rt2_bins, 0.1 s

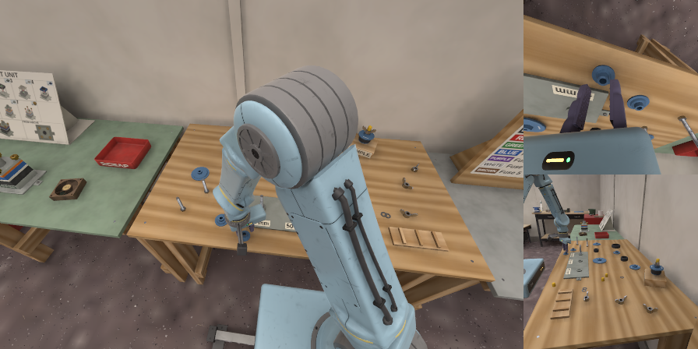R 309 296 37, -1 0 -100, -50 87 0, 30. Base. Camera 18 194 653, 65 8 -76, 12 -99 0

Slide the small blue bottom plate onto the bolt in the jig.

0 128 128 123 128 128 128 149 128 128 128
